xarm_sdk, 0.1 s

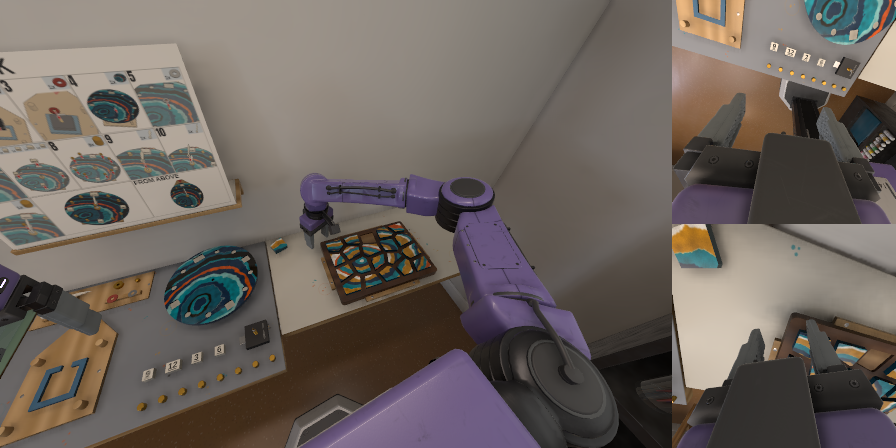R 575 -184 65, 5 1 -100, 37 -93 1, 56. L 373 276 312, 0 0 -100, 0 -100 0, 94. Base. Camera 123 -34 630, 62 -30 -72, -43 -90 0
right.set_servo_cartesian([575.0, -183.8, 64.6, 179.6, -3.2, 21.6])
right.set_gripper_position(505)
left.set_servo_cartesian([372.9, 275.7, 312.1, -179.9, 0.0, 0.0])
left.set_gripper_position(850)
base.move(0.0, 0.0, 0.0)

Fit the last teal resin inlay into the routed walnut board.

right.set_servo_cartesian([617.5, -110.2, 64.4, 179.9, -5.6, 18.6])
left.set_servo_cartesian([372.9, 275.7, 312.1, -180.0, 0.0, 0.0])
